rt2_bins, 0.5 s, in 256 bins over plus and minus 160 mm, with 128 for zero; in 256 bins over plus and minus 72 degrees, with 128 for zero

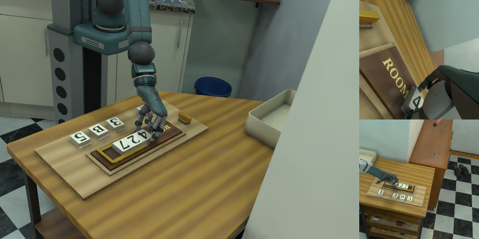R 516 -425 44, -8 -41 -91, 97 -25 3, 29, tips 14 15 124, 15 74 126, 7 45 63. Camera 913 -1145 660, -32 77 -56, 88 46 14

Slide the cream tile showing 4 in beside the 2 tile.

0 149 154 135 116 114 135 142 129 122 128 129 138 128 128 128 134
